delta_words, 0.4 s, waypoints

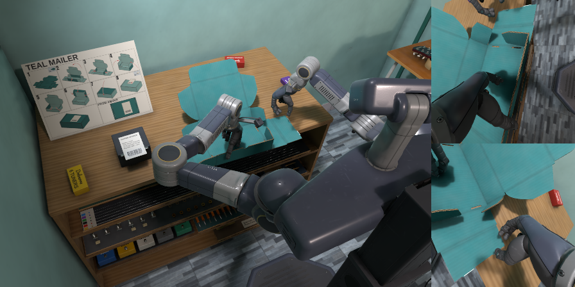R 289 960 1029, 23 96 -18, -77 29 57, 29, tips 15 25 124, 24 70 126, 6 68 125, -10 40 66, -21 39 60. L 72 969 831, -14 92 -36, -32 -38 -87, 96, tips 16 8 123, 24 -106 124, 7 -107 125, -10 -40 66, -22 -39 60. Base. Camera 1839, 1 75 66, 100 -1 0

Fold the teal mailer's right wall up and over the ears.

R right 48 up 20 near 58 tipaway 13 ccw 10 tipleft 20 close 1t500500500i500498500m500500500r500500500l500501500 L down 7 near 1 tipnear 2 close 1t499500500i500500500m500484496r500500500l500500500 B500500500
